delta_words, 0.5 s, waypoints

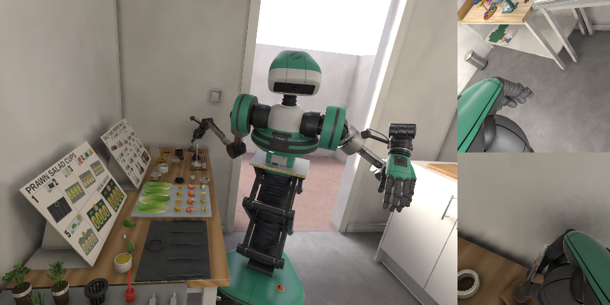R -216 530 1697, -37 93 -7, -18 0 98, 0, tips 15 40 125, 16 58 126, 6 44 74, -10 40 66, -21 39 59. L 520 333 664, 0 100 0, 38 0 93, 96, tips 15 12 123, 21 -106 124, 4 -106 125, -13 -107 122, -28 -104 102. Base. Camera 1397, 3 33 94, 100 -10 0

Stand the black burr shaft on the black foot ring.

R up 22 near 1t501508498i501494497m500500495r500500495l501501495 L right 0 B500500500
